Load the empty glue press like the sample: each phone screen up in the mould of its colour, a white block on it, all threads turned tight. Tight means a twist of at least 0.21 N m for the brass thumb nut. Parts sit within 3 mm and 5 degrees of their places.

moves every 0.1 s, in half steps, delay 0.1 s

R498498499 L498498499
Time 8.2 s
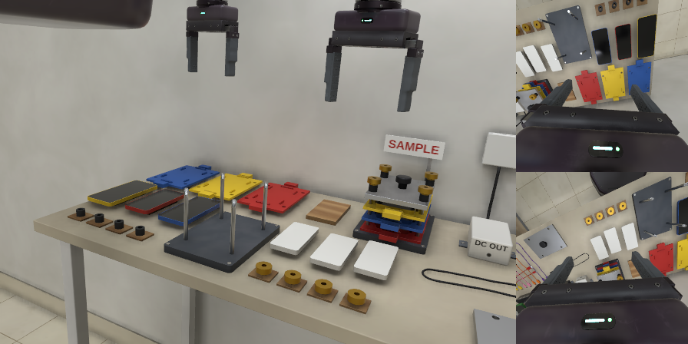C516 R541516404500600500426500567110e556426334 L474511470500600500426500568110e403422473

B499498506
B496491520
B493483537
B490477551
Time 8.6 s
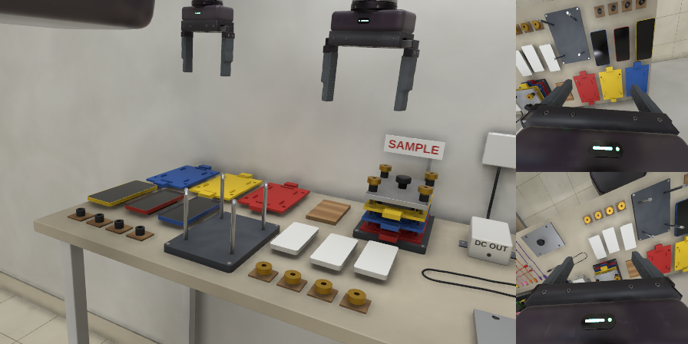C516 R539516406500600500423500564110e557426336 L470512470500600499423500564110e400422471

L500496490 B489473558
B489473559
B490476553
B493482541
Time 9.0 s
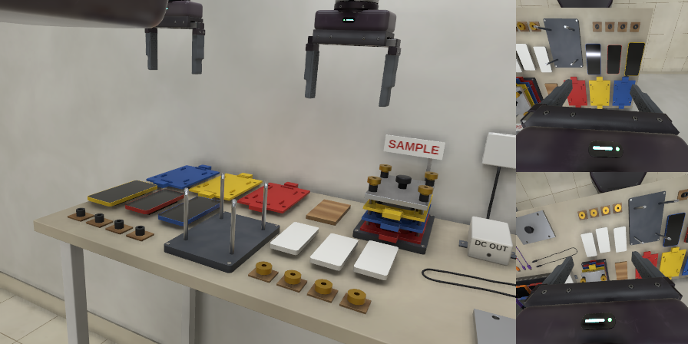C516 R534516412500600500413500550110e564426347 L455511463500600500413500550110e386422453

B496490524
hold
hold
hold
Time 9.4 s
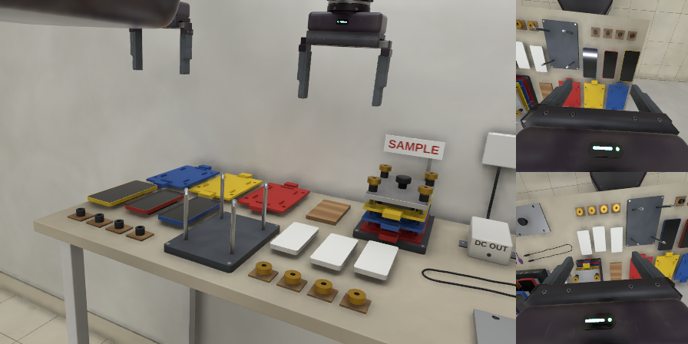C516 R533516415500600500410500544110e566426353 L450511461500600500410500544110e381422443

hold
hold
hold
hold
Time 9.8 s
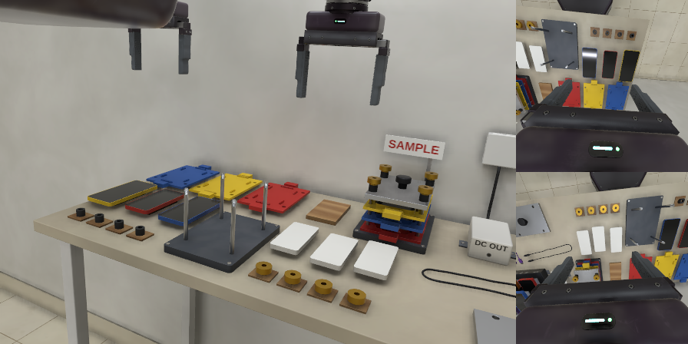C516 R532516415500600500410500545110e566426353 L450511461500600500410500545110e380422444

hold
R498500499
hold
R500500497 L498502496
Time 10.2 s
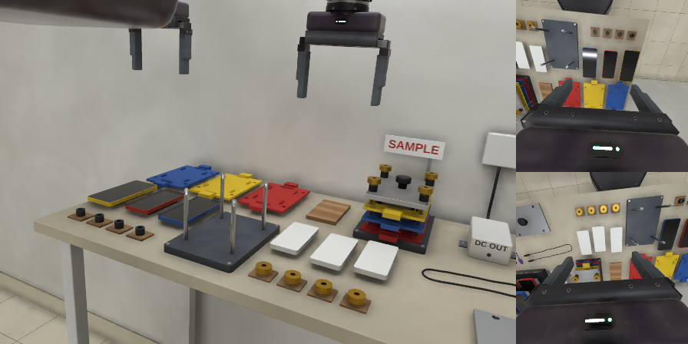C516 R532516415500600500410500545110e566426353 L450511461500600500410500545110e380422444

R500510497e499512504 L500510497e506512502
R500524497e499528504 L500524497e506528502
R498538499e498538506 L498536499e506538502
R498546499e498544506 L498546499e505544504
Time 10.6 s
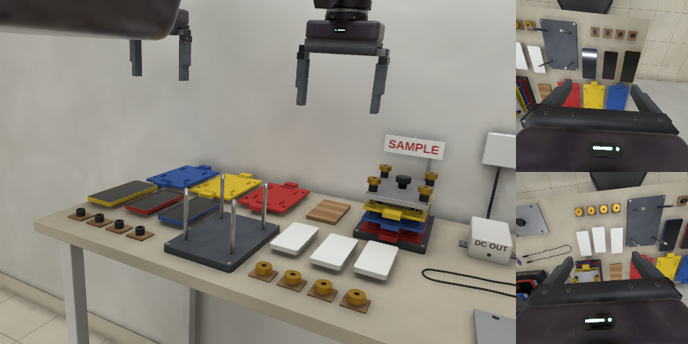C516 R532520415500600500410500545110e566429353 L450516461500600500410500545110e380425444

R498548499e500546507 L498550499e505546504
R498542499e499542504 L500544497e505542504
R498534496e498538503 L500534497e504538501
R498536496e498540503 L498536496e504540501
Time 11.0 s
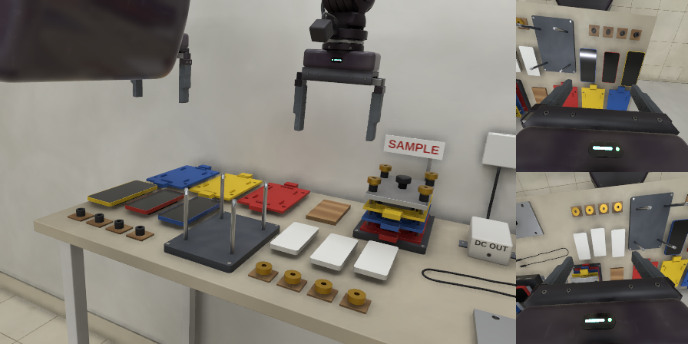C516 R532531415500600500410500545110e566438353 L450526461500600500410500545110e381434444

R500538497e499542504 L498538496e504542501
R498540499e499542504 L500540497e506542502
R498540499e499542504 L500540500e506542502
R500540497e499542504 L498538499e504542501
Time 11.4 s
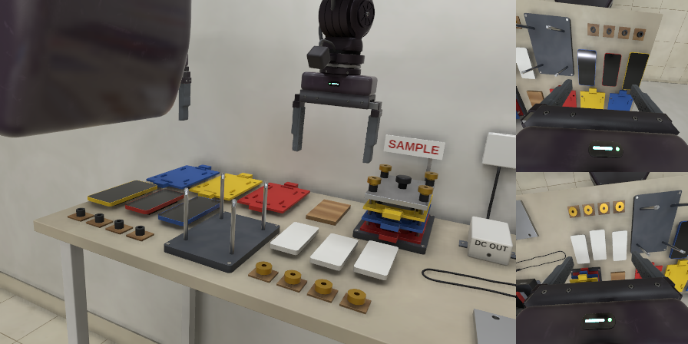C516 R532540415500600500410500545110e566447353 L450535461500600500410500545110e381443444

R500538497e499542504 L500538497e504542501
R500532497e498538503 L500534497e504540501
R498522499e496530502 L500522497e503532500
hold
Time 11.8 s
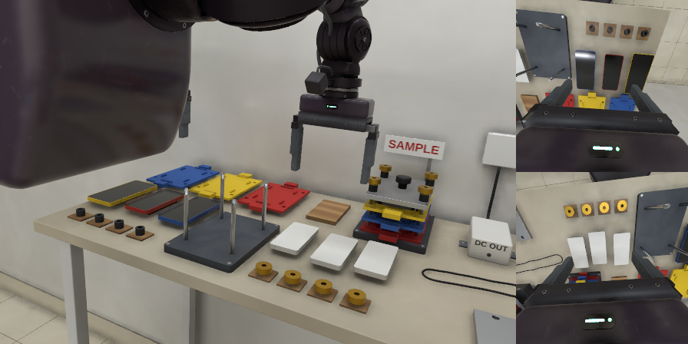C516 R532548415500600500410500545110e566456353 L450543461500600500410500545110e381453444

hold
hold
hold
hold
R492504511500478500460 L496506502500532500474
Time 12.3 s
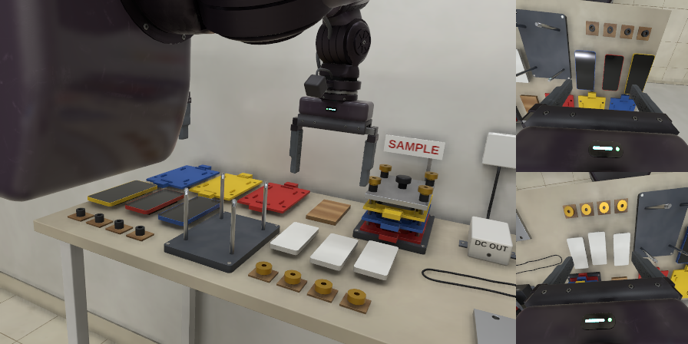C516 R532549415500600500410500545110e566458353 L450544461500600500410500545110e380454444

R484510528500452500460 L495512506500564500500
R476514542500430500460 L493516510500580500500e510494500
R470516550500416500460 L493516510500586500500e508490499
R471516553500412500463 L493514510500588500500e510494500
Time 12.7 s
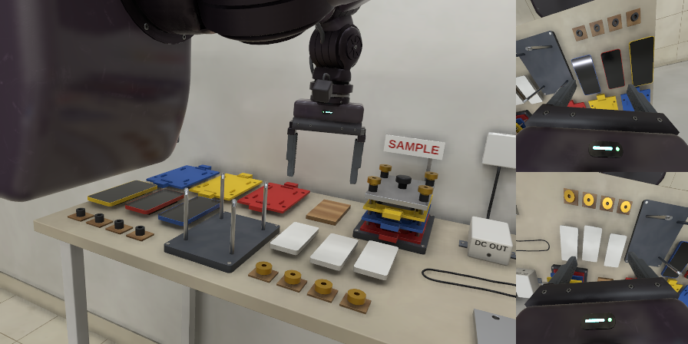C516 R529551421500600499401500513089e563457359 L449546462500600500436500576089e381454443

R471516553503410500500 L493514510500590500500e510494500
R471516553502410501500 L494514508501590498500
R471518553500410500500e448494556 L494514508501590498500e504510505
R471518553503410500500e445494554 L494516511500588500500e507512508
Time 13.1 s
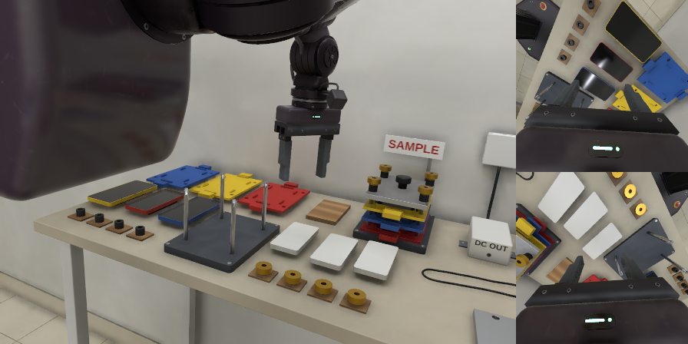C516 R523555433500600499416499446070e554456372 L448550465500600500499500600084e382452443

R471516553503410500500e443496550 L494516511500588500500e507514508
R471516553500408500500e443506550 L494516508500590500500e504516508
R471516553500408500500e450520547 L494516508503590500500e501520508
R471516553502410501500e452528544 L494520508503588500500e504518508
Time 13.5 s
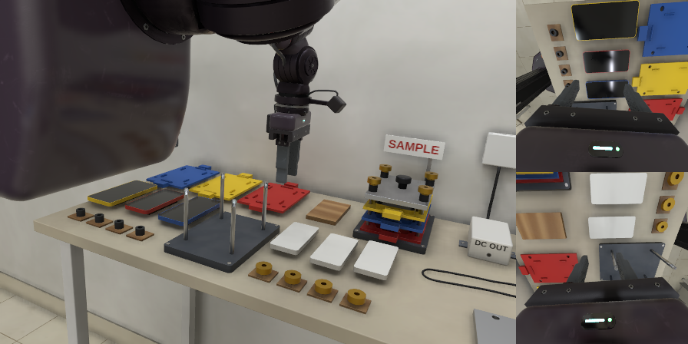C516 R516559446500600499471499404052e541455383 L447554468500600499563501577084e382455444

R472518551502410501500e449532542 L494522508500588500500e506520509
R473518552503410500500e446536539 L497526508500590500500e507522510
R473520552503410500500e444544538 L496532509500588500500e507526510
R472528551501410498500e441558539 L494544508500586500500e512530511
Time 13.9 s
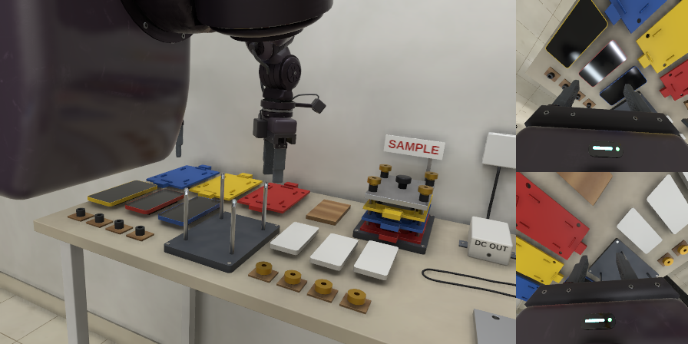C516 R509563458500600500539500408052e530461392 L445559470500600500598500519084e381459446

R474536548500414500500e435568537 L497554508500582500500e508538513
R481544536502434501500e444568528 L499558504503560500500e513540512
R487548520502458501500e457566518 L499554502503534500500e517532510
R495542506503480500500e473556510 L501542498500516500500
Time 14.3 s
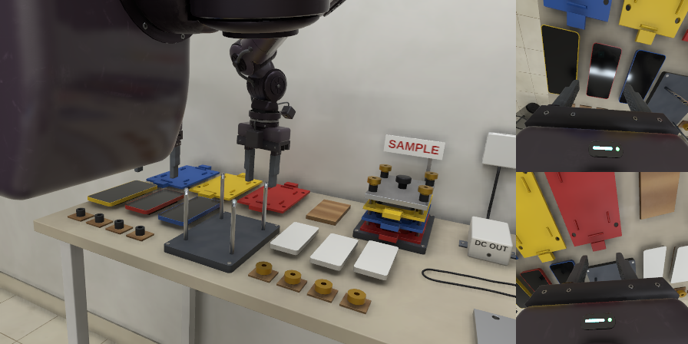C516 R504571470500600499585500448052e518474399 L444571472500600500593500462084e383467448

R498530499503494500500e483540502 L501528496
R504516495e489524502 L501514496
L500504497
R501496496
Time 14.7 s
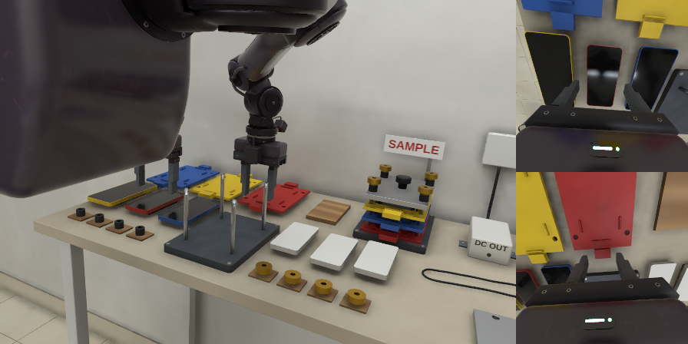C516 R503579471500600500590500456052e515482400 L444578472500600500590500456084e385470449

hold
hold
hold
R503498492
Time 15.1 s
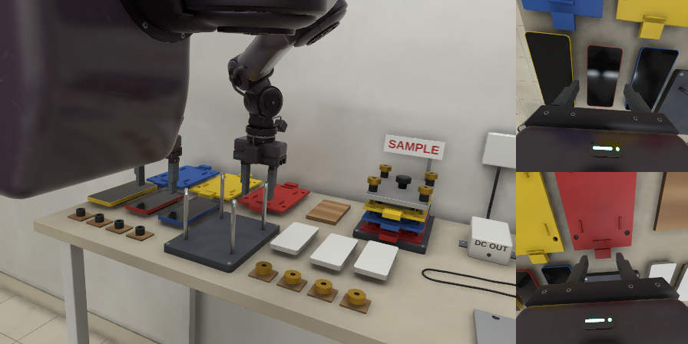C516 R503579471500600500590500456052e515482400 L444578472500600500590500456084e385470449

R503496490 L501496496
hold
L501496496
hold
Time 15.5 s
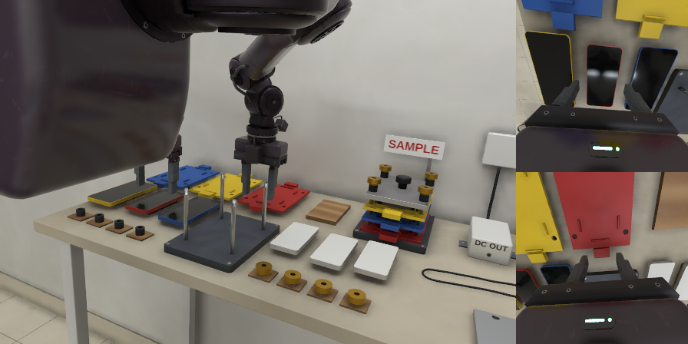C516 R503578470500600500590500456052e516481400 L444578472500600500590500456084e384470449

hold
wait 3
R501516496 L501516498
R502532497 L501532498e508530506
R501534496 L498534499e504536505
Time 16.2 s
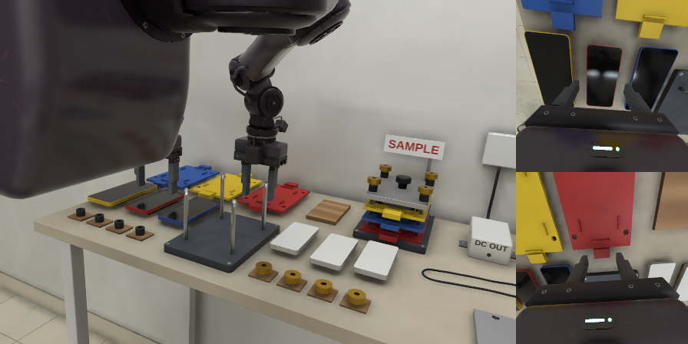C516 R503580470500600500590500456052e516483400 L444579472500600500590500456084e385471450

R501528496 L500528497e502528504
R501516496500500500500 L501516498
hold
L501498496
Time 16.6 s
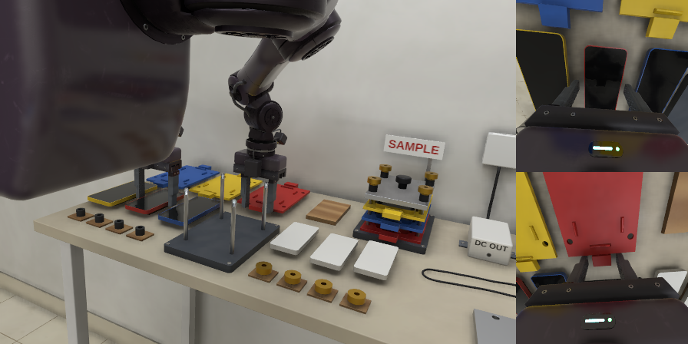C516 R503586471500600500590500456052e513488400 L444586473500600500590500456084e385477450

R500498493500500500460 L501498496503500500460
R501498496500500500460 L500498497501500498460
R501498496500500500460 L500498497500500500460
hold
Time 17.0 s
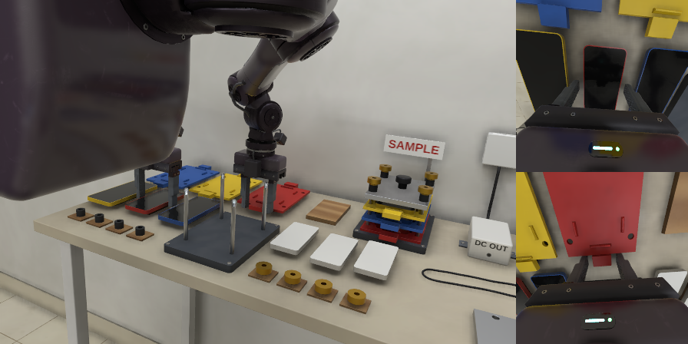C516 R503586471500600500590500456052e513488401 L444586472500600500590500456084e385477450

R500498493500500500460 L501498498500500500460
R500498493500500500466 L501498498500500500460
R502498494 L500498497500500500490
L500498497500500500490
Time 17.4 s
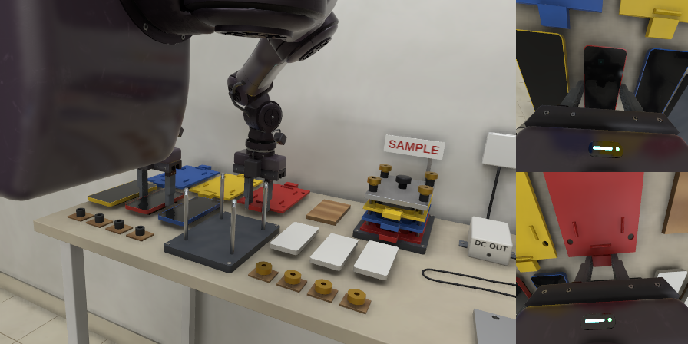C516 R503586471500600500590500456034e513488401 L444586472500600500590500456066e385477450

L500498497500500500490
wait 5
R500480493
R500458493
R500436493
R496422485
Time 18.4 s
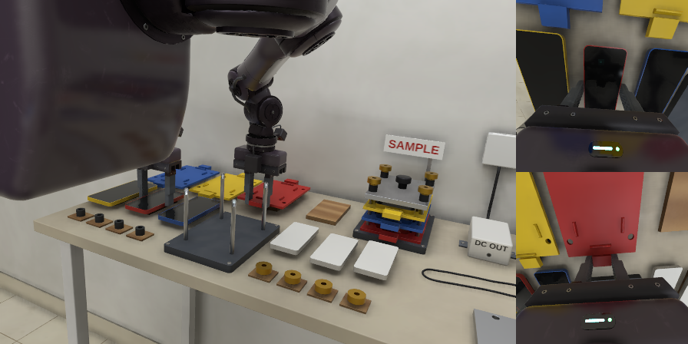C516 R503582471500600499590500456034e514485400 L444586472500600500590500456066e385477450

R490412470
R483414452
R476428432
R469446417
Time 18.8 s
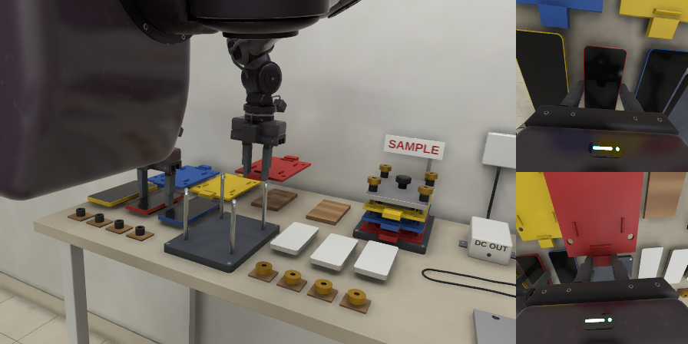C516 R501564465500600500590500456034e524471397 L444586472500600500590500456066e385477450

R464468408e546460469
R463486403e537464470
R461496399e531480476
R461500401
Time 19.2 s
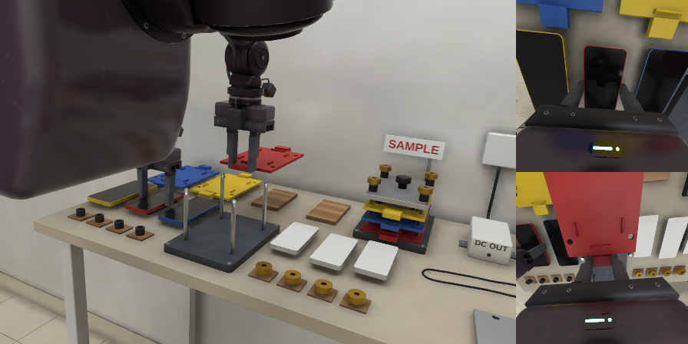C516 R493556445500600500590500456034e536462389 L444586472500600500590500456066e385477450

R464500408
R468500419
R477502440
R484500461
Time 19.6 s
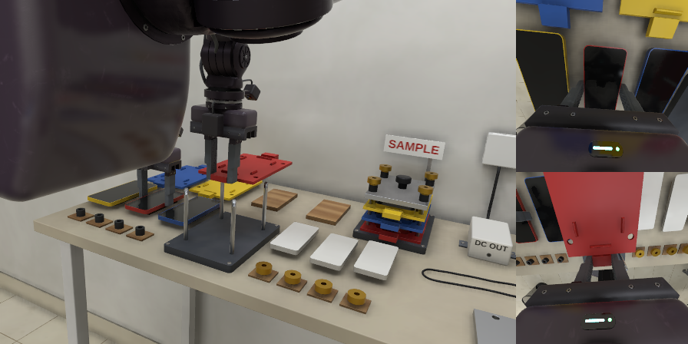C516 R485556426500600500590500456034e541461385 L444586472500600500590500456066e385477450

R494500478
R499500492
hold
hold
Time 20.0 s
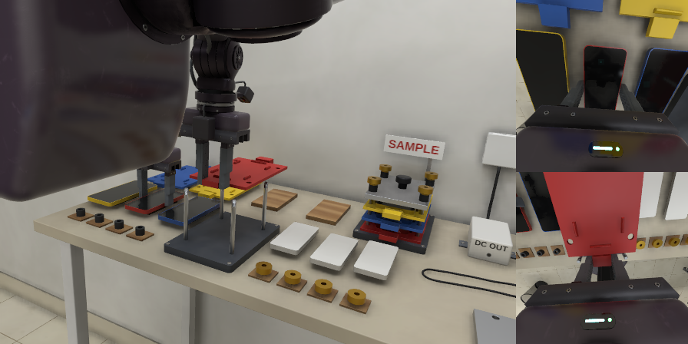C516 R483557421500600499590500456034e542461385 L444586472500600500590500456066e385477450

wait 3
R498498499
hold
R501498498
hold
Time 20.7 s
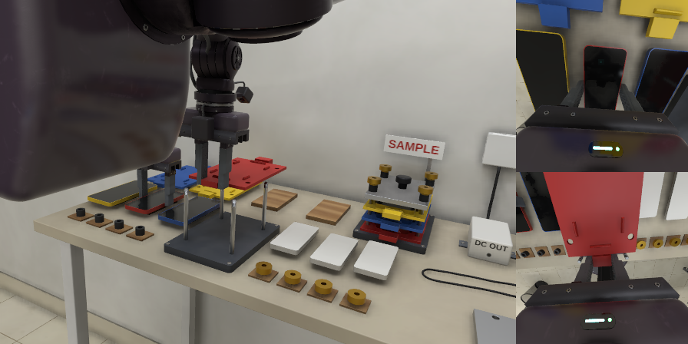C516 R483557421500600499590500456034e542461385 L444586472500600500590500456066e385477450

hold
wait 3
R495500484
R487502468
R483502460
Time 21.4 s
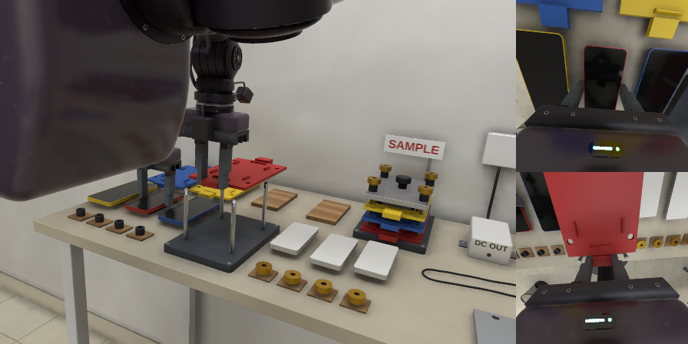C516 R482557420500600499590500456034e542462385 L444586472500600500590500456066e385477450

R482502457
R484502461e496498502
R489502472
R495506484
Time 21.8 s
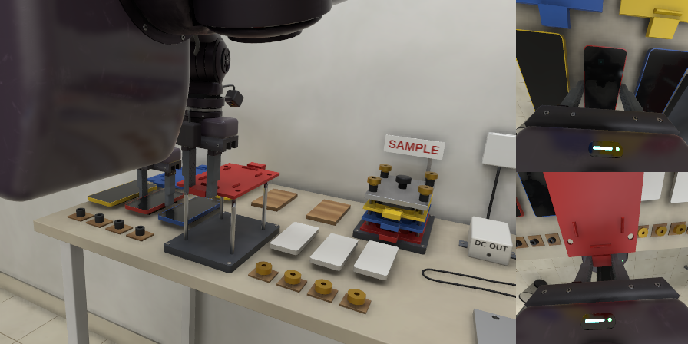C516 R478558411500600499590500456034e542462385 L444586472500600500590500456066e385477450

R498510493
R500510497
R501510498
hold
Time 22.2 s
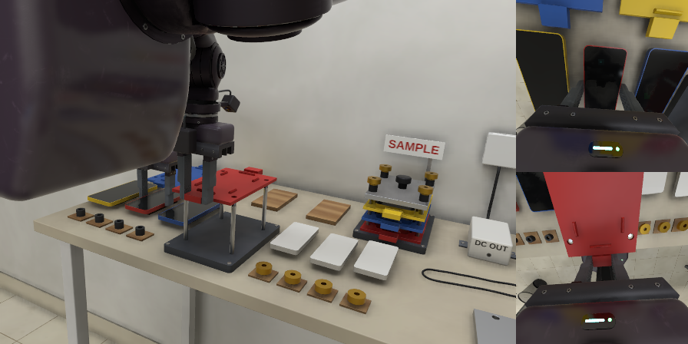C516 R478560409500600499590500456034e541463386 L444586472500600500590500456066e385477450

hold
hold
R500514497
R500534497
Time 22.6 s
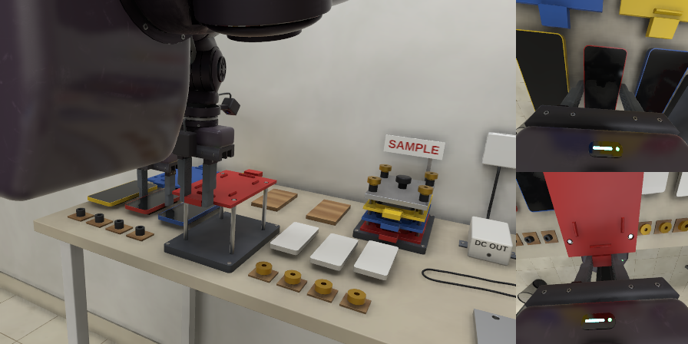C516 R478561409500600499590500456034e541464386 L444586472500600500590500456066e385477450

R502548497
R502558497
R501558498
R501556498503500500500
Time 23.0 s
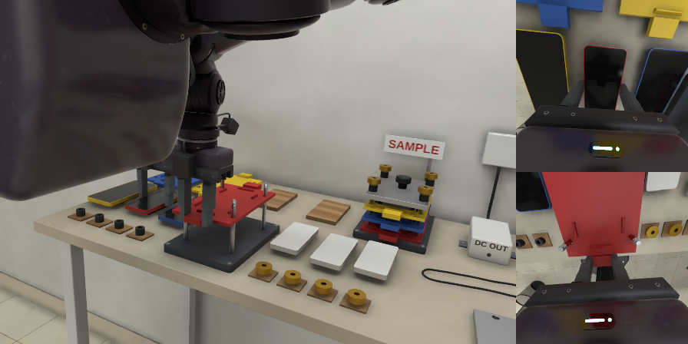C516 R478572409500600499590500456034e540470389 L444586472500600500590500456066e385477450

R500546497
R500536497
R500526497e494514505
R502518497500500500511e495506504
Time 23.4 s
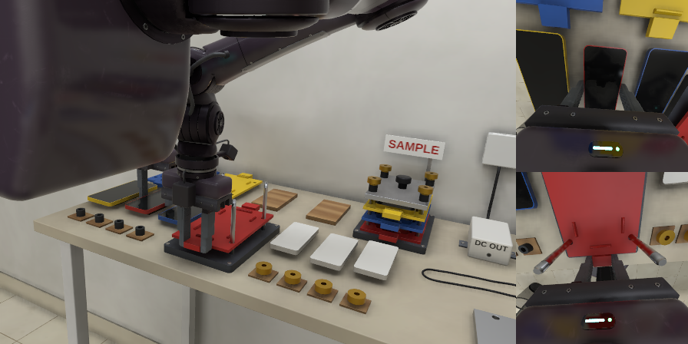C516 R477583409500600499590500456034e539477391 L444586472500600500590500456066e385477450

R502508497
hold
hold
hold
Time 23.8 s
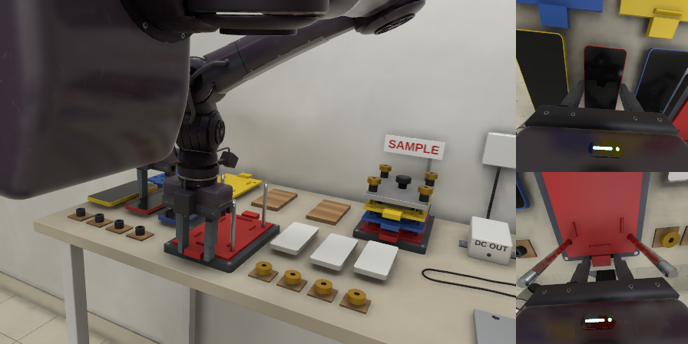C516 R478585409500600499590500456045e538478391 L444586472500600500590500456066e385477450

hold
R500480497 L502478497
R501456498 L504456495
R506432499 L512436487
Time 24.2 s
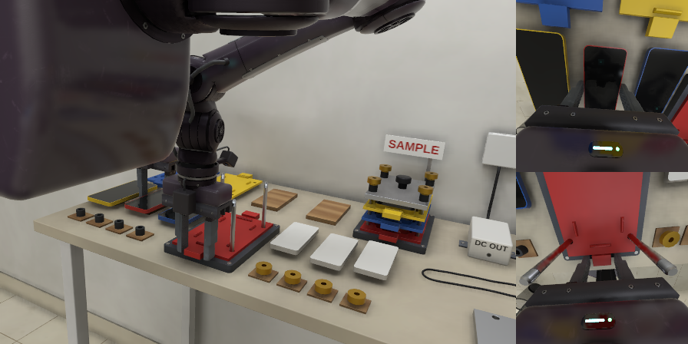C516 R478584409500600499590500456045e538477391 L444584472500600500590500456066e384476450

R514416498 L524424475
R529408502 L544424458
R545412506500500500519 L559434444
R569430511e545454446 L571446435e553474502
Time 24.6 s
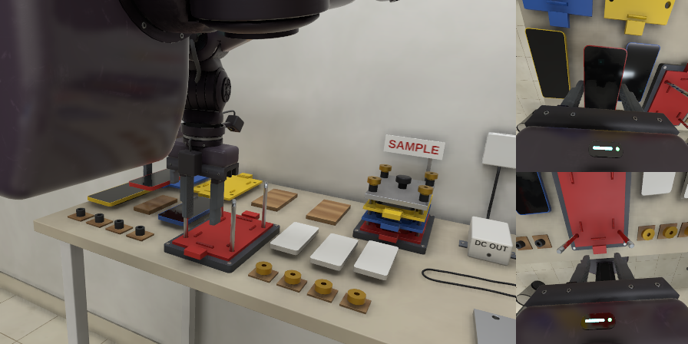C516 R481566410500600500590500456045e544466386 L450569467501600500590500456066e384470449

R586454515e549468441 L576456432e560474503
R595480516e549488444 L575462429
R600502517e544502451 L577468427e574476495
R600518517e538510456 L578476426e583472489
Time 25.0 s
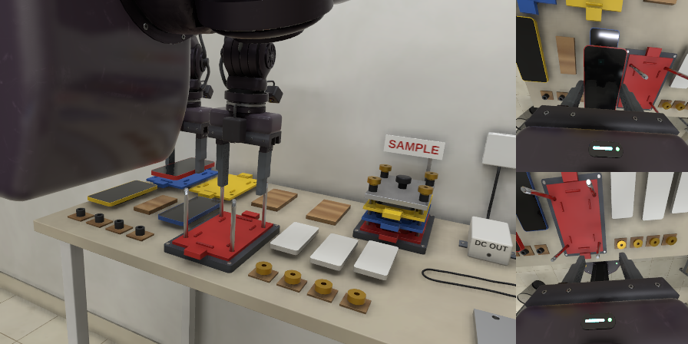C516 R499555414499600500590500456064e554459373 L466559453500600500590500456066e397464449

R600526517501502498500e533514462 L577484427e584484488
R598530516e527516468 L572502434e580504490
R595532516 L561524441e576520489
R590538517 L539554461e556534495
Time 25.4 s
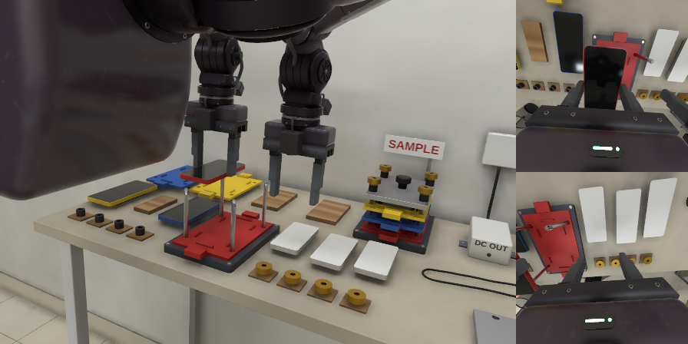C516 R521561418500600500590500456064e562462364 L483557437500600500590500456066e415461447

R580544517 L516576482
R554548511 L501576496
R528548506 L497564500
R510540503 L497544500
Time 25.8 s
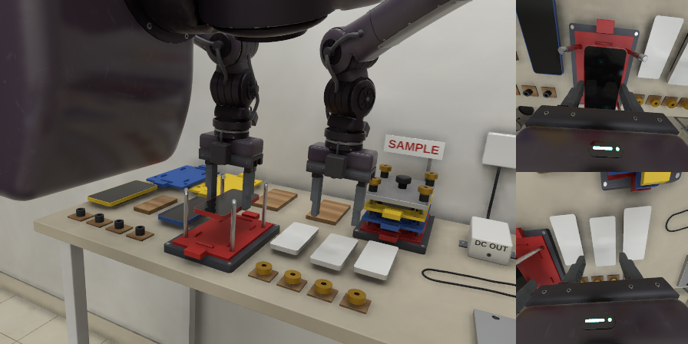C516 R539571421500600499590500456064e565467361 L489571432500600500590500456066e424469446

R501528498 L497528498e503526502
R497514498 L497512498e502518501
Le499508502
hold
